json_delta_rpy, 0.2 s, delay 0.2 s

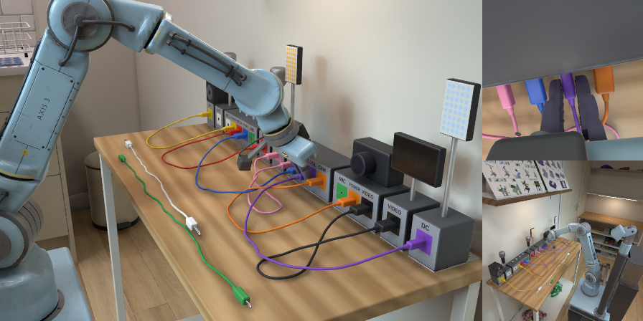R 613 -126 851, 50 -1 -87, -2 -100 0, 13. Base. Camera 90 -912 1211, 42 84 -34, 90 -44 -1

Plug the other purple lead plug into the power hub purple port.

{"arm": {"position": {"x": -3.6, "y": 1.1, "z": 7.5}, "grip": 0.35}}
